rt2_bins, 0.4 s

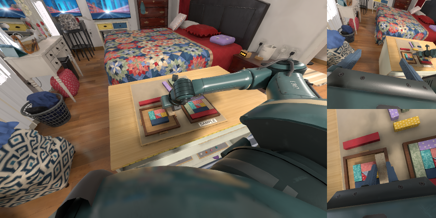R 433 -265 873, 53 -11 -84, -19 -98 0, 27. L 222 295 1209, 85 -29 -44, -33 -94 -1, 110. Base. Head -30 46. Camera 99 -40 1261, 60 -35 -72, -50 -87 0

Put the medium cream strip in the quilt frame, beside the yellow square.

0 120 130 125 128 127 126 255 128 128 128 128 128 128 0 128 128 128 128 128
